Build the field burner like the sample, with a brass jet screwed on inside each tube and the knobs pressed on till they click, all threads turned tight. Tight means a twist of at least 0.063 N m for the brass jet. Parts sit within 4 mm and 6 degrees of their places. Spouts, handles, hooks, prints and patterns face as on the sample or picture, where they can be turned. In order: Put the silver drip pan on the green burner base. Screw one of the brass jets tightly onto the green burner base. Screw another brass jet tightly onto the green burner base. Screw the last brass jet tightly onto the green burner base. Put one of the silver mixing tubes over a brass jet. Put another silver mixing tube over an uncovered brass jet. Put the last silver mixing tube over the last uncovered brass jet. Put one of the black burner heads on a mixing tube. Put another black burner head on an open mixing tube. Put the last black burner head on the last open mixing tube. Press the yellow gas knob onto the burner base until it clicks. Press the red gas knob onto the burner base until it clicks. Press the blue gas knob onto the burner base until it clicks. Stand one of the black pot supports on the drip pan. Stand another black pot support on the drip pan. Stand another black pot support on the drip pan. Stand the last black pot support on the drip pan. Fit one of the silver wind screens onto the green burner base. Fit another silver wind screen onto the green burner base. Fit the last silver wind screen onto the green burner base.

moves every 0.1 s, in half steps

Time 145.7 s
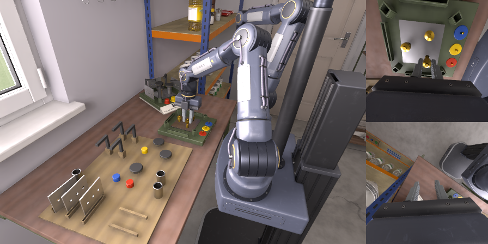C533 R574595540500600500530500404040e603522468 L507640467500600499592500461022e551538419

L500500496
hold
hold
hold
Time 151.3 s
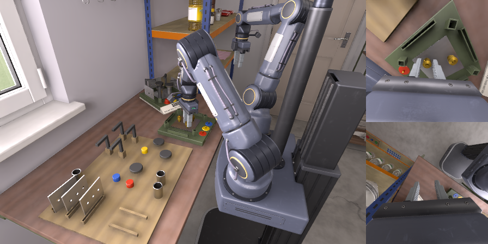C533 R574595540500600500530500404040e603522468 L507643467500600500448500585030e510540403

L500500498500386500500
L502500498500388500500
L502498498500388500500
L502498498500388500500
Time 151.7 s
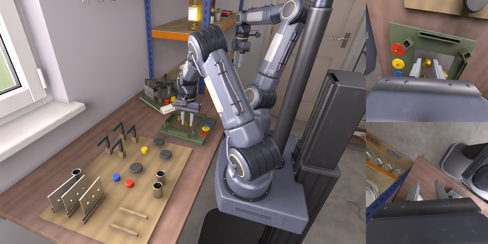C533 R574595540500600500530500404040e603522468 L507644467500600499402500520030e517537406

L502498498500386500500
L502500498500386500500
L500500496500386500500
L500500496500386500500
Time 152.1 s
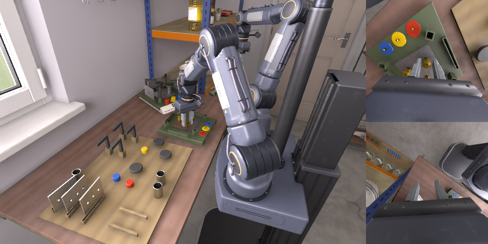C533 R574595540500600500530500404040e603522468 L507644467501600499420500440030e526536409

L502498498500388500500e547496520
L502498498500388500500
L502498498502386502500
L500500498500388502500
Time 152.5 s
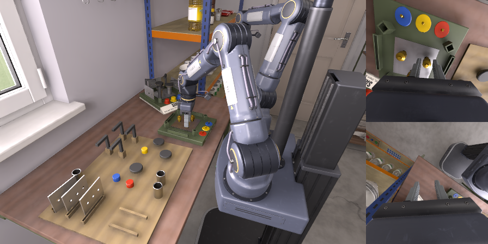C533 R574595540500600500530500404040e603522468 L507644467500600500491500400030e535535413

L502500498500386500500
L502500498500388500500
L500498498502392500488
L500498498502416500500
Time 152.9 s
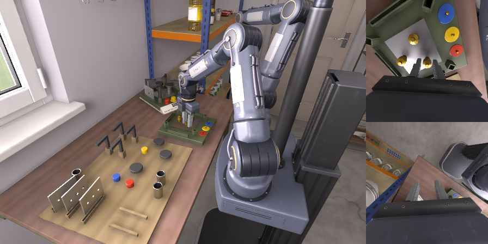C533 R574595540500600500530500404040e603522468 L507644467500600501564500424030e544537417

L502498498500448500500
L502500496500474500500
hold
L500500498500500500493
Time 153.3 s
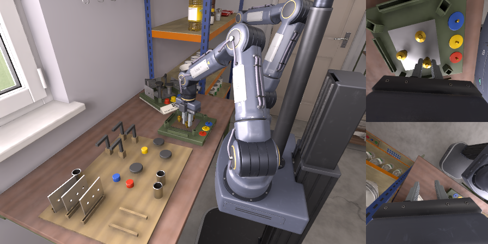C533 R574595540500600500530500404040e603522468 L507643467500600501576500436021e546537418

hold
hold
hold
L500500498500514500500
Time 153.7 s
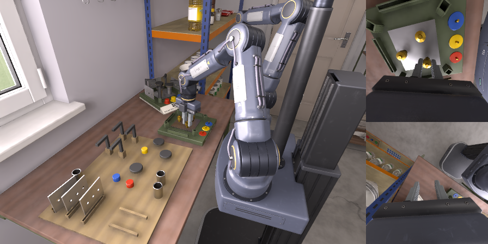C533 R574594540500600500530500404040e603522468 L507643467500600500576500435021e546537418

L500500498500534500500
L500500498500566500500
L500500498500594500500
L500500496500608500500
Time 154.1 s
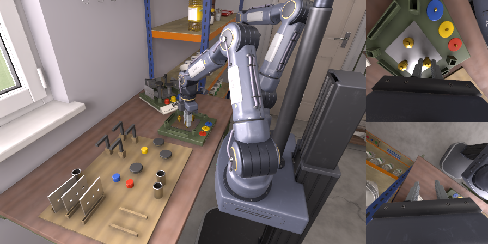C533 R574595540500600500530500404040e603522468 L507644467500600500531500405021e541536416

L500500496500610500500
L500500496500612500500
L500500496500612500500e463500486
L500500496500612500500
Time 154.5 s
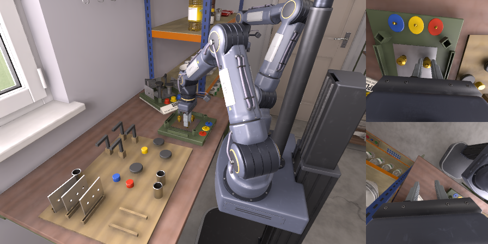C533 R574595540500600500530500404040e603522468 L507644467501600500451500413021e532535412

L500500496500612500500
L500500496500612500500
L500500496500614502500
L500500496500612502500
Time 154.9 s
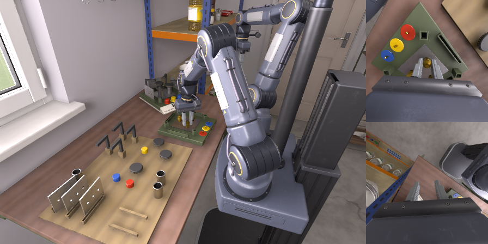C533 R574594540500600500530500404040e603522468 L507644467500600500403500477021e524536408

L500500496500614500500
L500500496498612500500
L500500496500610502500
L500500496500612500500
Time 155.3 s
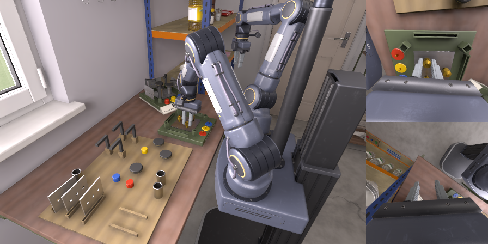C533 R574595540500600500530500404040e603522468 L507644467500600500417500556021e515538405

L500500496500614500500
L500500498500612502500
L500500498500614502500
L500500498500612500500
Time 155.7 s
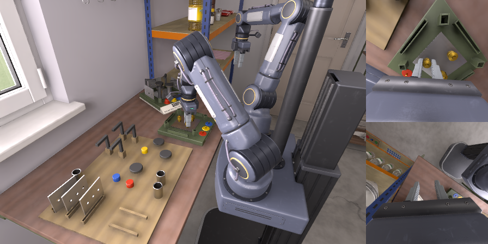C533 R574594540500600500530500404040e603522468 L507644467500600500484500599021e507541402

L500500498500612500500
L500500498500614500500
L500500498500614500500
L500500498500614500500
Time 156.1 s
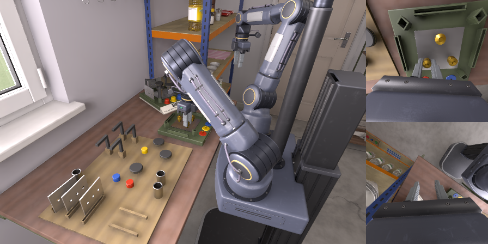C533 R574594540500600500530500404040e603522468 L507644467500600500563500578021e500546399

L500500498500612500500e474520493
L500500498500612500500
L500500498500608502500
L500500498500582500500
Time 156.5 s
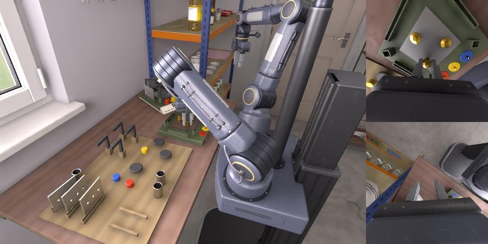C533 R574595540500600500530500404040e603522468 L507644467500600500599500511021e494551398

L500500498500548500510
L500500498502518500508
L500500498502498500500
L500500498500480500500
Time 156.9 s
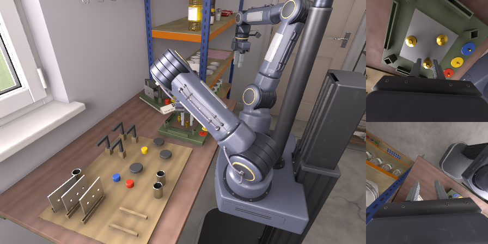C533 R574595540500600500530500404040e603522468 L507644467500600501600500500029e492552397

L502498496500464500500
L504498496500434500500
L504498498500406500500
L502498498500390500500
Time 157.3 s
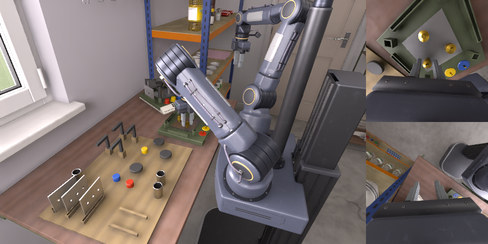C533 R574594540500600500530500404040e603522468 L507644467500600500586500552029e496549398

L500498498500388500500
L502498498500386500500
L502498498500388500500
L502498498500390500500
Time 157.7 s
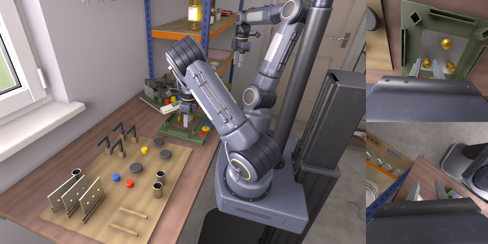C533 R574595540500600500530500404040e603522468 L507644467500600500519500598029e503544400

L502498498500388500500
L502500496500388500500
L500498496500388502500
L500498496500386500500
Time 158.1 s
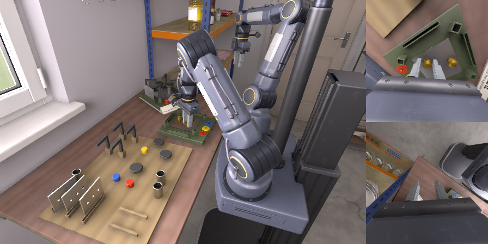C533 R574595540500600500530500404040e603522468 L507644467500600499441500581029e510540403

L502498498500390500500
L502500498500386500500
L502498498500388500500
L500498498500386500500
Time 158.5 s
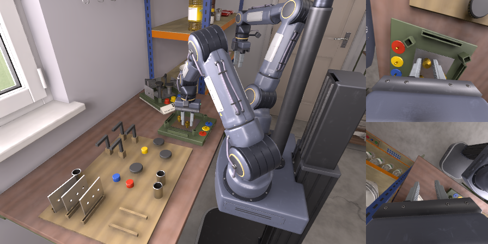C533 R574595540500600500530500404040e603522468 L507644467500600499401500511029e518537406

L502498498500390500500
L502500498500386500500
L502500498500388500500e547494518
L500500498500388500500
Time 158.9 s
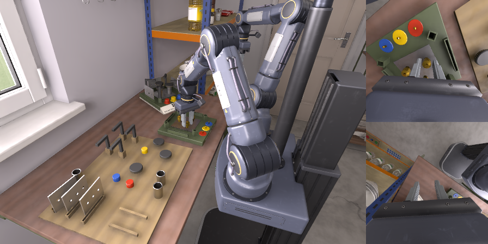C533 R574595540500600500530500404040e603522468 L507644467501600500424500435029e526536409

L502498498500386500500
L502498498500386502500
L502498498500388502500
L500500498500388500500
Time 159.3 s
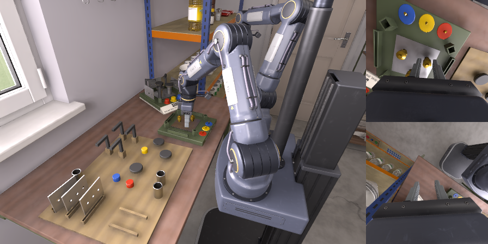C533 R574594540500600500530500404040e603522468 L507644467500600500498500400029e536536413

L500500496500388500500
L500498498500390500500
L502498498502392500488
L502500498502418500500
